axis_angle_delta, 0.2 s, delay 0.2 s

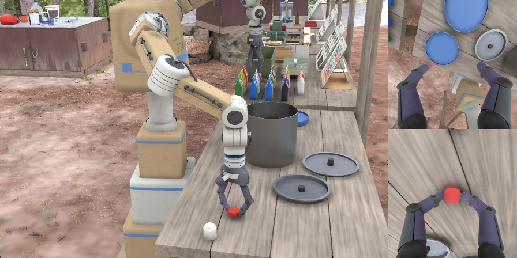R 302 -553 25, 0 0 -100, -82 57 0, 32, tips 0 -24 146, 0 24 146. L 389 278 254, 0 0 -100, 35 -94 0, 99, tips 0 58 146, 0 -57 147. Base. Camera 302 -1697 722, -9 93 -36, 100 9 -3

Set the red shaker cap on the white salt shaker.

right position: -1.4 -2.3 4.8; gripper: 1.6; thumb: 0.0 0.4 -0.1; index: 0.0 -0.6 -0.1
left position: 0.0 0.0 0.0; rotation: -1.00 -0.01 -0.06 0.1; gripper: 9.9; thumb: 0.0 0.0 0.0; index: 0.0 0.0 0.0
base: 0.0 0.0 0.0
